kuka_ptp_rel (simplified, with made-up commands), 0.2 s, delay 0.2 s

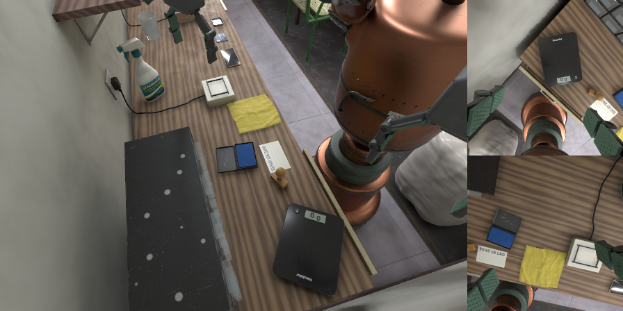R joints 134 9 106 93 56 98 106, 552 -441 349, 0 0 -100, 0 -100 0, 138. L joints 135 55 -109 67 -49 98 -148, 594 156 398, 2 -1 -100, -1 -100 1, 119. Torso joints 338. Camera 899 102 746, -35 -44 -83, -71 70 -7

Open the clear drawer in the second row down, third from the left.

L: PTP_REL {A1 -1.05, A2 -2.80, A3 0.27, A4 1.63, A5 -1.48, A6 -6.73, A7 0.34}
L: GRIP(72.6)
